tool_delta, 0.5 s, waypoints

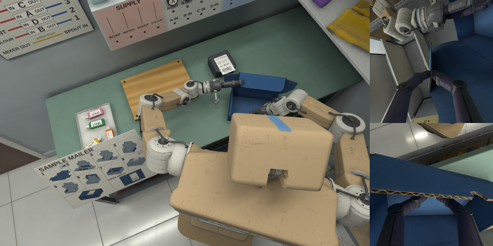R 324 1151 515, -22 93 29, -98 -20 -8, 18, tips 0 -17 145, 0 18 146. L 220 976 594, 99 -10 6, 7 92 39, 0, tips 0 5 145, 0 -8 146. Base. Camera 1173, -4 93 38, 100 4 0

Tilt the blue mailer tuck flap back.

R503496503500501500518t500482506i500500500 L497472489485500443501t500504500i500497500 B500500500
